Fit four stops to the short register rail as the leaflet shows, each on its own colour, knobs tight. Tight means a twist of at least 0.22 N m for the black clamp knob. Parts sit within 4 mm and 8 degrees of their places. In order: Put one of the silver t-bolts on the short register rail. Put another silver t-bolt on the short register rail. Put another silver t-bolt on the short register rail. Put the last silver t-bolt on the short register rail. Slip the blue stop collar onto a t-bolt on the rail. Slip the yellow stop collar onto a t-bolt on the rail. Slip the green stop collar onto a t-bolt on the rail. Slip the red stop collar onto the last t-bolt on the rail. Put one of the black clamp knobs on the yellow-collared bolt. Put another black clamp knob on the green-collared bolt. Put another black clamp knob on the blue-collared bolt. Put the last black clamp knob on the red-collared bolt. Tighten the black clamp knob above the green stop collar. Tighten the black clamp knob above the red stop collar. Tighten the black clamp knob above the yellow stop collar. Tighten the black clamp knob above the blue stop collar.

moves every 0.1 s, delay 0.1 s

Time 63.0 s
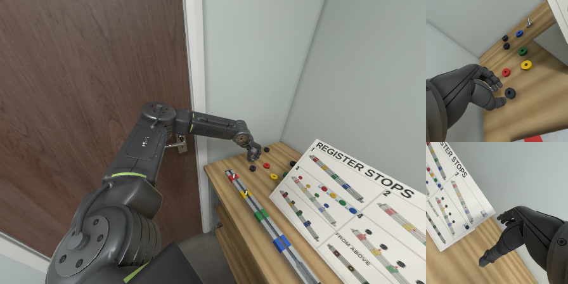C535 R622561242500600500571500570081t513490603i518589604m503590605r489590602l476588586e604538153 L551615382500600499424499435021t512477604i520444605m505444605r491467555l482467549e465549345

L517500549501462500500
L515506544501466500500
L513512537502471500500
L509519525502480500500
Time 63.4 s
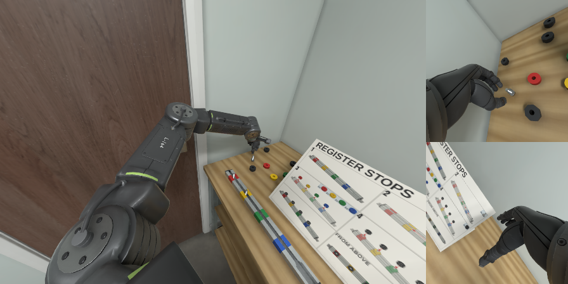C535 R622561242500600500571500570081t513490603i518589604m503590605r489590602l476588586e604538153 L556617398500600499456499410021t512477604i520444605m505444605r491466556l482467550e480552344

L505522514501488500500
L501519506
L499513501
hold
